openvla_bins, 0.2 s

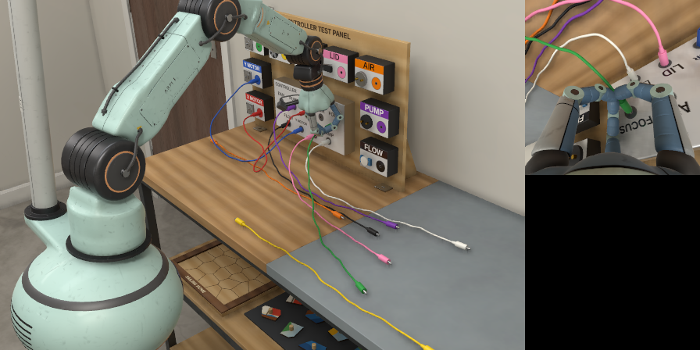R 165 -112 1724, 25 79 56, 42 -61 67, 0, tips 0 0 131, 9 6 131, -8 6 131. Base. Camera 828, -7 -89 -45

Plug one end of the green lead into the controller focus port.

130 127 129 128 128 128 6 128 128 128 128 128 128 128 128 128 128 128 128
